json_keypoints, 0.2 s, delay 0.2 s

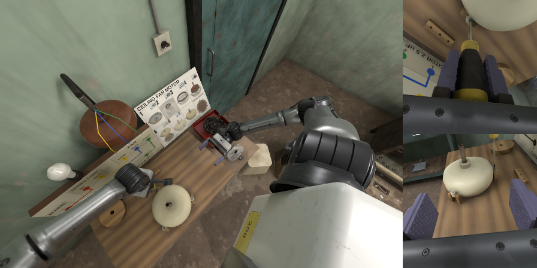R 277 -254 1002, 26 96 -9, 97 -26 0, 92. L 420 -3 1017, 0 0 -100, -37 93 0, 29. Base. Camera 193 -52 1674, 23 -37 -90, -85 -53 0
{"right": {"points": [246.1, -369.4, 1012.6, 223.3, -239.4, 1001.8, 331.6, -268.8, 1001.7]}, "left": {"points": [420.7, -2.7, 1136.9, 411.3, 19.9, 1016.9, 429.6, -25.4, 1016.9]}, "base": [0.0, 0.0, 0.000]}

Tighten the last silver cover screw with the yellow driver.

{"right": {"points": [245.8, -369.5, 1012.6, 223.0, -239.5, 1001.8, 331.2, -268.9, 1001.7]}, "left": {"points": [419.8, -3.1, 1133.8, 425.7, 5.9, 1013.9, 414.7, -10.8, 1013.7]}}
